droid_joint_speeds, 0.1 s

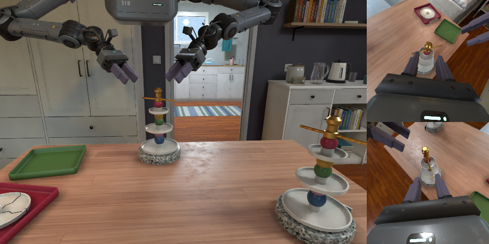R joints 16 59 -62 136 -13 -41 -128, 348 -70 1094, 51 57 -64, 74 -67 0, 38. L joints 54 61 -88 126 -21 -18 -116, 404 79 1102, 36 -67 -65, -88 -47 0, 44. Torso joints 786. Base. Camera 1161 -49 1186, -93 20 -30, 21 98 1

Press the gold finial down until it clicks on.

[0.00, 0.01, 0.00, 0.00, 0.00, 0.00, 0.00, 0.60, -0.20, 0.54, -0.05, 0.15, 0.23, 0.31, -0.32, 0.36, 0.000, 0.000, 0.000, 0.00]
